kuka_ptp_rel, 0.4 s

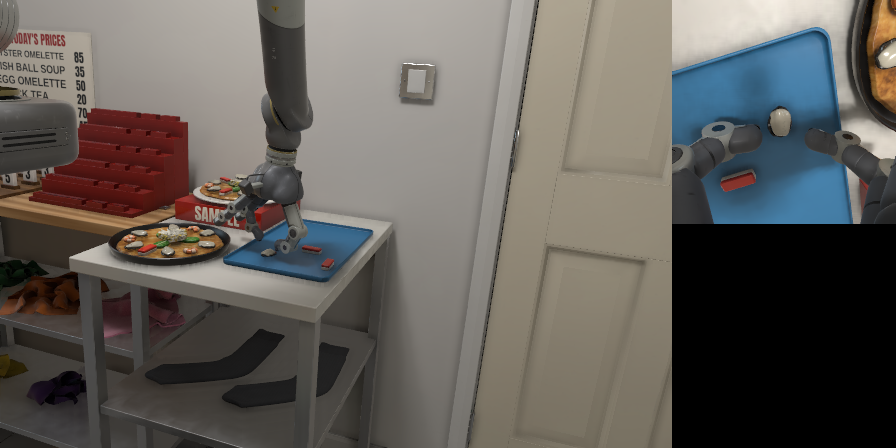R joints 52 57 35 107 -53 37 -76, 539 -167 32, 4 14 -99, 25 96 14, 39, tips 0 -32 158, 30 123 159, 0 30 160, -30 123 159. Torso joints 861. Base. Camera -378 -673 379, 90 35 -27, 38 -92 6

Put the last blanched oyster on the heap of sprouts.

PTP_REL {A1 -1.02, A2 1.67, A3 -1.43, A4 -0.55, A5 -0.62, A6 -1.76, A7 1.18}
GRIP(25.1)
SET_thumb({thumb_x 0.0, thumb_y 3.6, thumb_z 0.1})
SET_middle({middle_x 0.0, middle_y -6.3, middle_z 0.0})
